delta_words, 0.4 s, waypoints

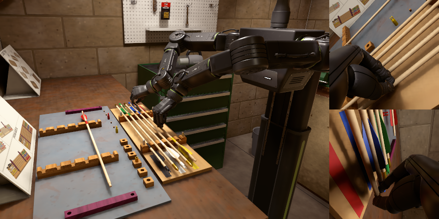R -146 402 1133, -36 76 54, -89 -12 -43, 2, tips 12 28 105, 14 49 106, 5 37 57, -8 34 51, -18 34 46. L -12 398 852, -1 100 0, 90 1 43, 0, tips 13 -36 104, 19 -43 105, 5 -36 102, -8 -34 51, -18 -34 47. Base. Camera 445, 0 36 93, 100 -1 0

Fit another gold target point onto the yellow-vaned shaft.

R left 1 down 2 tipaway 0 open 5t501497500i500503500m500500500r500500500l500500500 L right 1 down 16 tipaway 0 open 1t501493498i499504499m500498502r500500499l500500500 B500500500
